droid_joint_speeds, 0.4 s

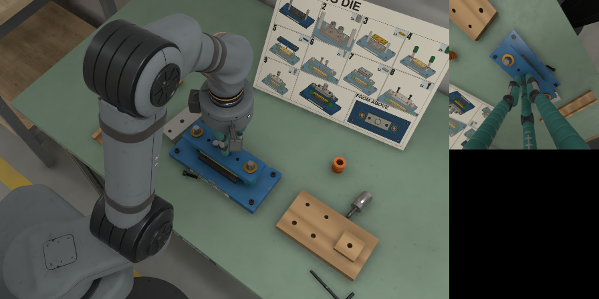R joints 32 -37 13 127 -11 46 -98, 469 -60 131, 1 1 -100, -100 1 -1, 14. Torso joints 783. Camera 111 -365 970, 36 32 -88, 61 -79 -4

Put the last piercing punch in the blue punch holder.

[0.00, 0.00, 0.06, 0.03, 0.03, -0.10, 0.03, 1.00, 0.000]
